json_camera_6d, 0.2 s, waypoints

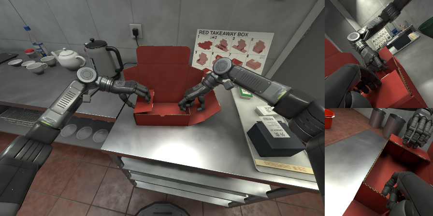R 133 17 571, -1 84 55, -100 -1 -1, 30, tips 16 16 107, 16 78 107, 6 44 74, -10 40 66, -23 38 60. L -98 -21 548, 49 60 63, -87 32 37, 63, tips 15 -7 124, 21 -86 125, 4 -86 125, -12 -86 121, -27 -87 110. Base. Head 0 38. Camera 1275, 0 -68 -73
{"right": {"position": [0.133, 0.017, 0.571], "rotation": [0.002, 0.549, -0.836, -1.000, -0.010, -0.009], "gripper": 0.030, "thumb": [0.016, 0.016, 0.107], "index": [0.016, 0.078, 0.107], "middle": [0.006, 0.044, 0.074], "ring": [-0.010, 0.040, 0.066], "little": [-0.023, 0.038, 0.060]}, "left": {"position": [-0.098, -0.021, 0.548], "rotation": [-0.019, 0.734, -0.678, -0.869, 0.323, 0.375], "gripper": 0.063, "thumb": [0.015, -0.007, 0.124], "index": [0.021, -0.086, 0.125], "middle": [0.004, -0.086, 0.125], "ring": [-0.012, -0.086, 0.121], "little": [-0.027, -0.087, 0.110]}, "base": [0.000, 0.000, 0.000], "head": [0.006, 0.665]}

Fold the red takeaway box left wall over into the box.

{"right": {"position": [0.135, 0.025, 0.575], "rotation": [-0.005, 0.528, -0.849, -1.000, -0.008, 0.001], "gripper": 0.031, "thumb": [0.016, 0.015, 0.108], "index": [0.016, 0.078, 0.107], "middle": [0.006, 0.044, 0.075], "ring": [-0.011, 0.040, 0.066], "little": [-0.023, 0.038, 0.061]}, "left": {"position": [-0.098, -0.004, 0.571], "rotation": [-0.030, 0.730, -0.683, -0.946, 0.200, 0.255], "gripper": 0.057, "thumb": [0.015, -0.008, 0.124], "index": [0.021, -0.078, 0.125], "middle": [0.003, -0.084, 0.125], "ring": [-0.012, -0.077, 0.121], "little": [-0.027, -0.081, 0.110]}, "base": [0.000, 0.000, -0.001], "head": [0.007, 0.666]}
